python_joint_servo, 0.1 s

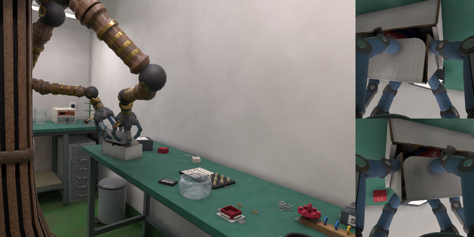R joints 32 50 -118 106 29 -56 13, 479 136 946, 21 41 -88, 10 89 44, 75, tips 0 -47 178, 47 0 179, -1 48 179, -47 0 179. L joints -56 -45 33 127 16 -60 -6, 429 265 945, 44 -14 -88, -69 58 -44, 76, tips 0 47 179, 48 0 179, -1 -48 179, -47 -1 179. Torso joints 618. Base. Camera -51 -1320 1270, 51 85 -12, 86 -51 6
right.servo_j([0.550, 0.876, -2.057, 1.854, 0.506, -0.978, 0.234])
right.gripper.move(0.075)
right.move_thumb(0.000, -0.047, 0.178)
right.move_index(0.047, 0.000, 0.179)
right.move_middle(-0.001, 0.048, 0.179)
right.move_ring(-0.047, 0.000, 0.179)
left.servo_j([-0.971, -0.777, 0.582, 2.210, 0.288, -1.050, -0.112])
left.gripper.move(0.076)
left.move_thumb(0.000, 0.047, 0.179)
left.move_index(0.048, 0.000, 0.179)
left.move_middle(-0.001, -0.048, 0.179)
left.move_ring(-0.047, -0.001, 0.179)
torso.move(0.618)
base.move(0.000, 0.000, 0.000)

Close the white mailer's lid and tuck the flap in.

right.servo_j([0.501, 0.866, -2.040, 1.833, 0.515, -1.065, 0.256])
right.gripper.move(0.072)
right.move_thumb(0.000, -0.045, 0.178)
right.move_index(0.046, 0.001, 0.180)
right.move_middle(0.001, 0.046, 0.179)
left.servo_j([-1.003, -0.746, 0.583, 2.196, 0.258, -1.148, -0.084])
left.gripper.move(0.072)
left.move_index(0.045, -0.001, 0.179)
left.move_middle(0.001, -0.046, 0.179)
left.move_ring(-0.047, 0.000, 0.179)
torso.move(0.619)
base.move(0.000, 0.000, 0.001)
